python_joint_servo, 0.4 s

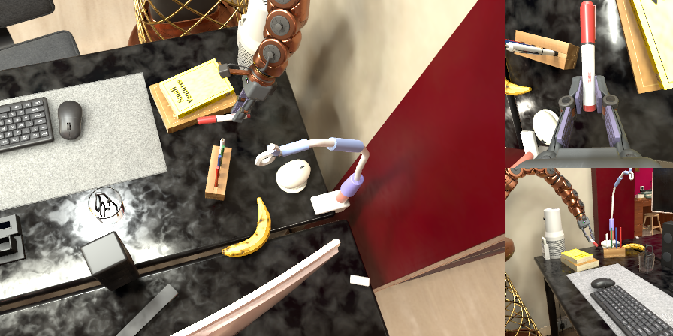R joints -6 15 -4 23 -37 13 -39, 649 -39 111, 22 -43 -87, -95 10 -29, 16. Torso joints 591. Camera 1203 -280 1309, -31 18 -93, 28 96 9
arm.servo_j([-0.108, 0.270, -0.066, 0.401, -0.653, 0.231, -0.686])
arm.gripper.move(0.016)
torso.move(0.591)

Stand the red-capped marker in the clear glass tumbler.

arm.servo_j([0.026, 0.240, -0.146, 0.423, -0.617, 0.178, -0.424])
arm.gripper.move(0.000)
